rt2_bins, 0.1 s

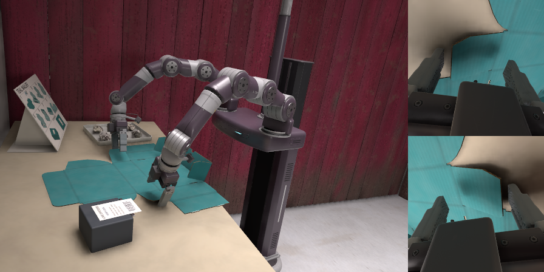R 592 -180 37, 6 41 -91, 5 -91 -41, 94. L 576 214 36, 6 -40 -91, 4 -91 41, 94. Base. Camera 973 1092 551, -51 -80 -30, -86 50 11

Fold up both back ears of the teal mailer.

0 128 133 130 128 128 128 1 128 122 131 128 128 128 1 128 128 128
